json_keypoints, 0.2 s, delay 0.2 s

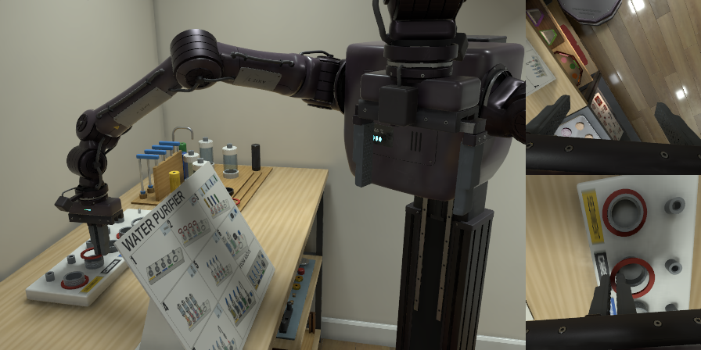R 507 -515 854, -1 3 -100, 51 -86 -3, 7. L 462 221 1178, 0 0 -100, 0 100 0, 110. Base. Camera 917 482 1363, -64 -70 -32, -73 68 -2
{"right": {"points": [508.6, -519.0, 973.7, 499.9, -503.6, 854.3, 513.7, -526.7, 853.3]}, "left": {"points": [462.5, 221.3, 1297.9, 462.1, 286.3, 1177.9, 462.2, 156.3, 1177.9]}, "base": [0.0, 0.0, 0.000]}

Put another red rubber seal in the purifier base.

{"right": {"points": [508.9, -520.2, 973.6, 502.0, -507.8, 854.0, 512.3, -525.1, 853.3]}, "left": {"points": [462.1, 221.2, 1298.0, 461.9, 286.2, 1178.0, 461.9, 156.2, 1178.0]}, "base": [-0.2, -0.2, 0.000]}
